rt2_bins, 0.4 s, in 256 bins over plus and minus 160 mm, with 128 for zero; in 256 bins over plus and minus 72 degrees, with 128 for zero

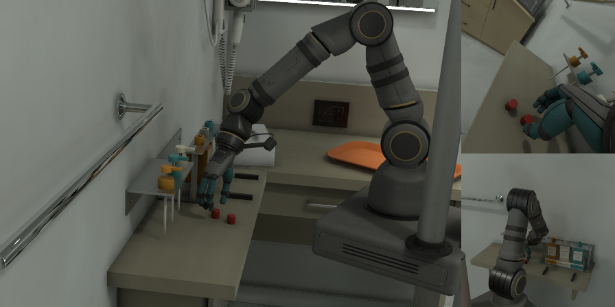R 364 271 35, 0 -1 -100, 8 100 -1, 32, tips 13 17 104, 18 62 105, 3 62 105. Base. Camera -360 1397 571, 50 -81 -30, -84 -54 5

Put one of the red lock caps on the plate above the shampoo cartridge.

0 128 127 118 129 128 127 184 128 133 128 128 125 128 128 124 128 128 128 128
